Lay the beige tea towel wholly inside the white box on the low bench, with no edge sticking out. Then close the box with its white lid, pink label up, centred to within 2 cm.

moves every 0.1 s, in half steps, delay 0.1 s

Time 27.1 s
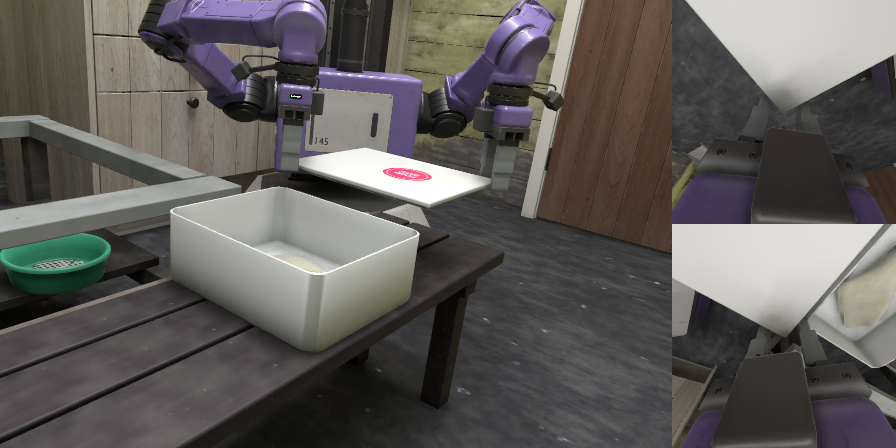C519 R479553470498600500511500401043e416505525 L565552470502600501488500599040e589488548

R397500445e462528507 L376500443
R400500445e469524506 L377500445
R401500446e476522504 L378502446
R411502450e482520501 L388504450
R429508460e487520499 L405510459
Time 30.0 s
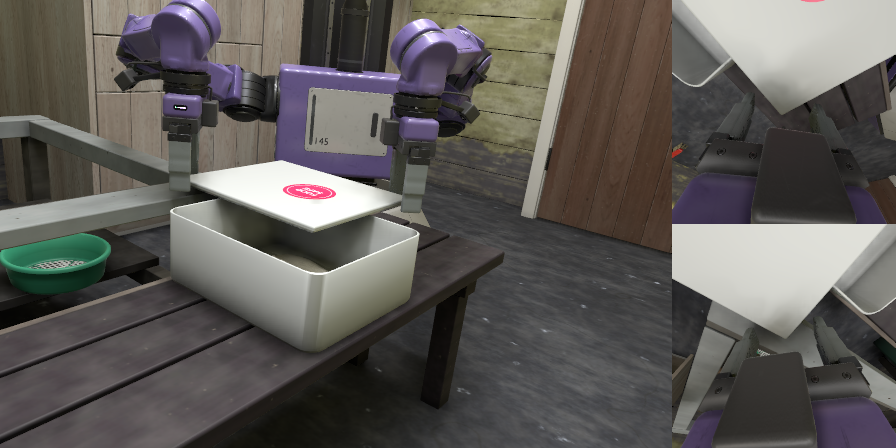C519 R447558452499600500512500401080e408514525 L530558453500600500488500599080e561507531

R503474508499508496500 L494474508499494504500
R508470520497516492500 L483470520496486507500
R517478540496532484500 L467478541492468514500
R525490559494548475500 L450490561489450523500
R531500574493560467500e422518564 L439500578486438528500
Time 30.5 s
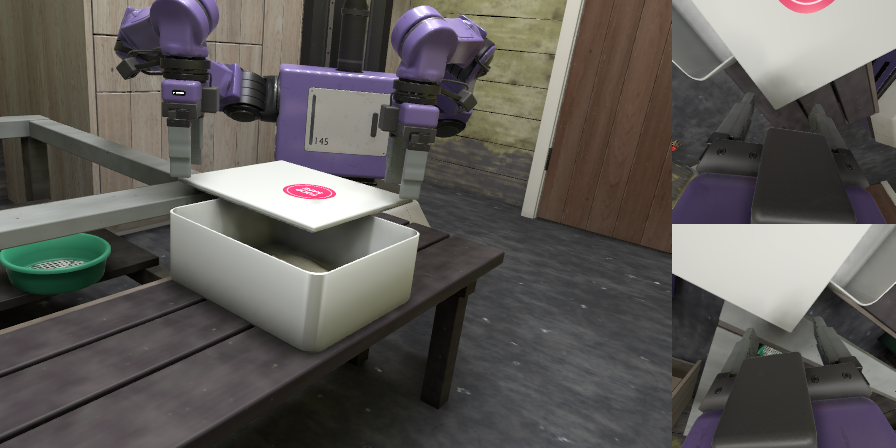C519 R448553456505600497499498400080e402512531 L527553457495600497477502597080e565496537

R534502579493566465500 L436502583484434533500
R534504579492568463500 L435504585484434533500
R534506576493566465500 L436506581484434533500
R530512566494556469500 L445510569487444527500
R523518551496544476500 L459518552490456521500
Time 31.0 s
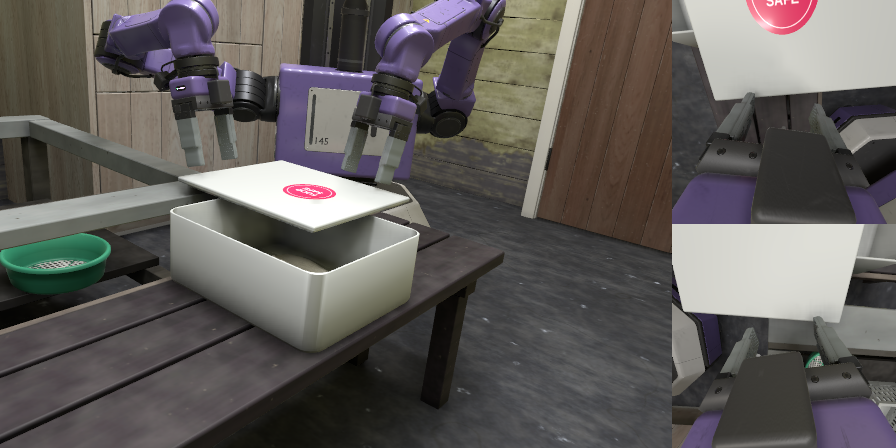C519 R455554473526595483451497413080e387518546 L513554474479595477433502574080e568478556

R516528530499526484500 L476528530494474514500
R513532510 L484532510499488507500
R513524493 L489524492
R517514483 L487514479
R516504473 L492504469
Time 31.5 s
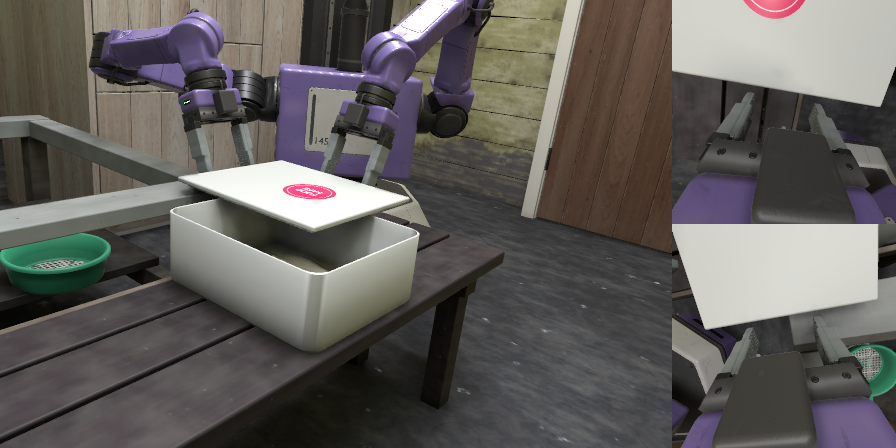C519 R459559477531592477438501421080e384521549 L508559478476592471422499562080e564477558

R513502465 L496502465
R507500459 L501500459
R506498455 L503500455
R506500455e521494470 L504500453
R506500455e521496470 L504500453
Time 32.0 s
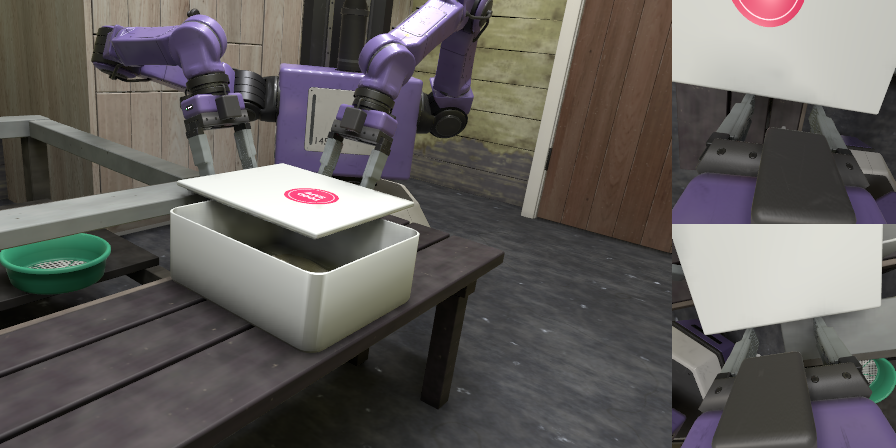C519 R461559469531592478438502421080e389518543 L507560470475593471422499563080e563481552

R506500455 L506500455
R506498455 L506500455
R506500455 L506500455
R506500455 L504498453
R506500455 L506498455
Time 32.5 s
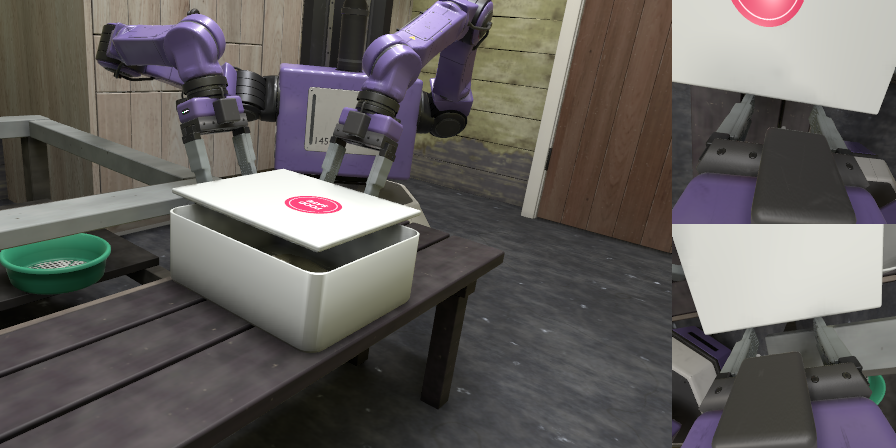C519 R462559459531592478439502421080e394516536 L508560460475593471422499563080e562487545

R506500455 L506500455
R506498458 L506500458
R504498462 L504500462
R503500469 L504500467
R501500476 L504500476
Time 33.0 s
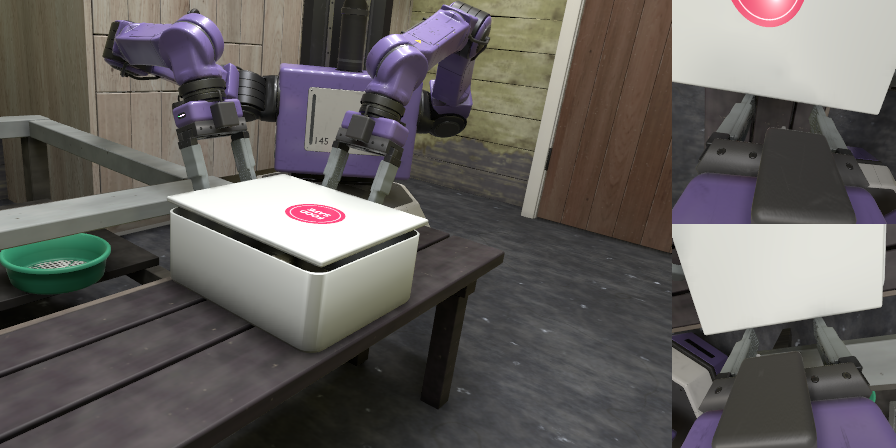C519 R463559449531592478439502421080e400515531 L510560451475593471422499563080e561493539

R500500483 L503500483
R500498489 L503498489
hold
R500500497 L500500497
hold
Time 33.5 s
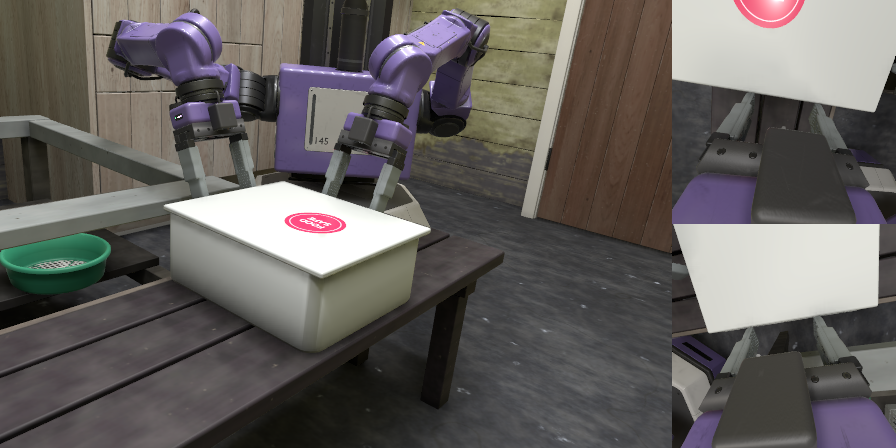C519 R464559446531592477438502421080e402515530 L510560447475592471422499563080e560495538

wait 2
R494500506 L506500506
R489498508 L508500511
R484498513 L513498516
R486496511e487506510 L510496516
R490488510e490506507 L508486511
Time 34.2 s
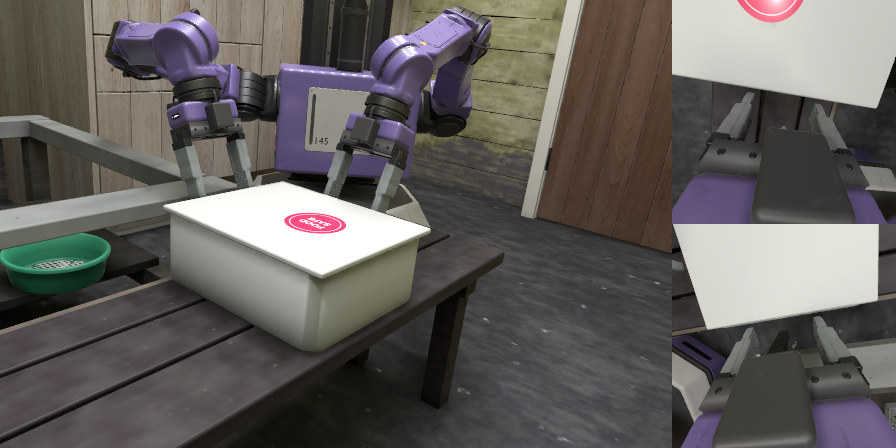C519 R462559448531592477438501421080e399516531 L512560449475592471422499563080e562493540

R496474504 L506474506
R499450501 L503452503
R499430501 L503430503
R496412504 L503412503
R494410506 L506410506
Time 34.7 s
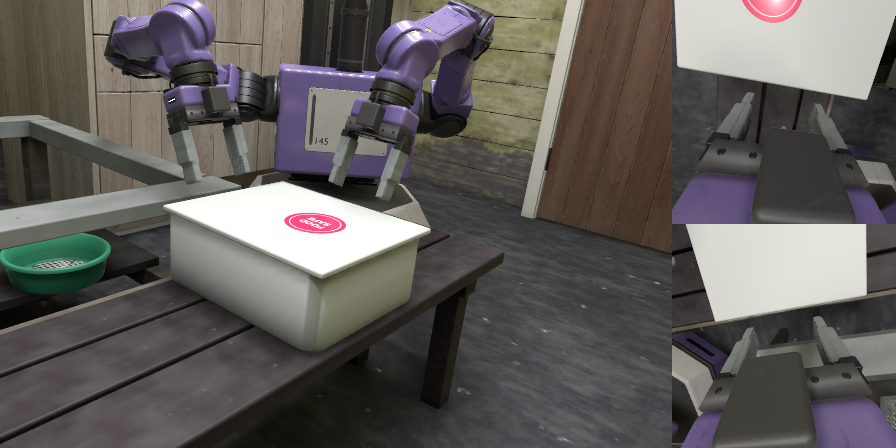C519 R461550449531592477438502421080e400512532 L513550451475592471422499563080e563490542

R494424506 L506424506
R497444503 L503444506
R499470501 L501470501
hold
L500498500
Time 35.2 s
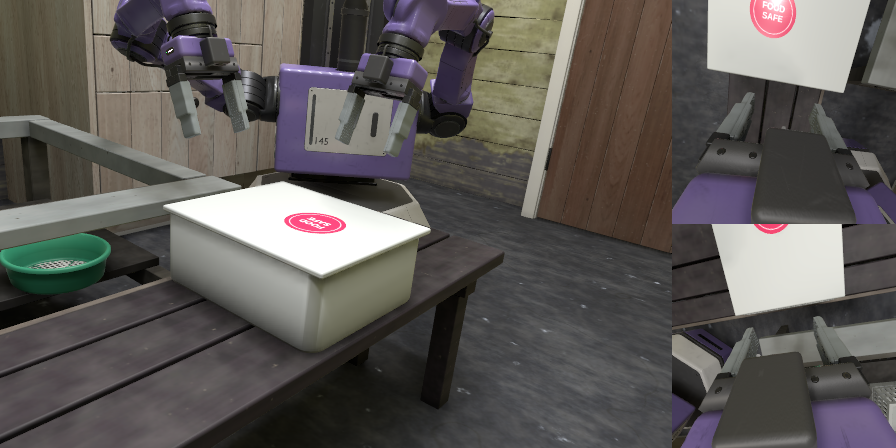C519 R460537449531592477438502421080e403508533 L513537451475592471422499563080e562488543

hold
hold
hold
hold
hold
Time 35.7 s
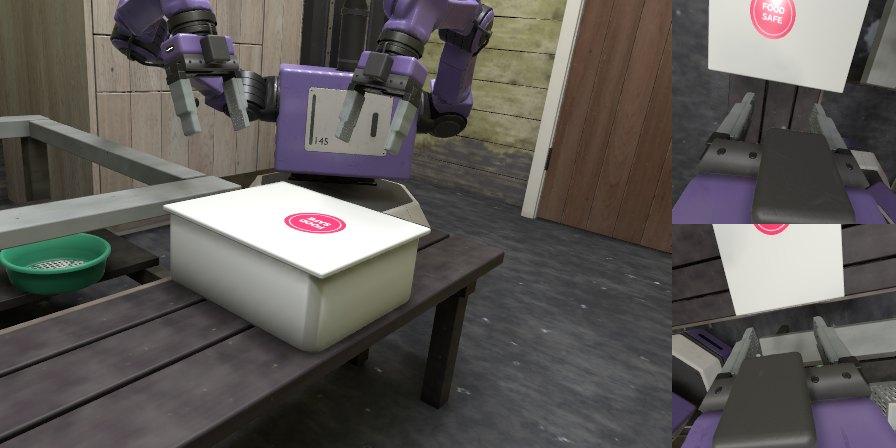C519 R460537449531592477438501421080e403508533 L513537451475592471422499563080e562488544

hold
hold
hold
hold
hold
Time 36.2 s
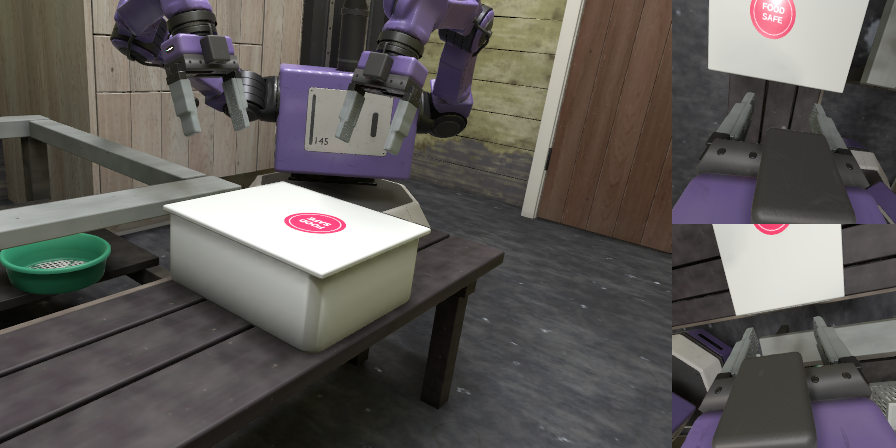C519 R460537449531592477438501421080e403508533 L513537451475592471422499563080e562488544

done
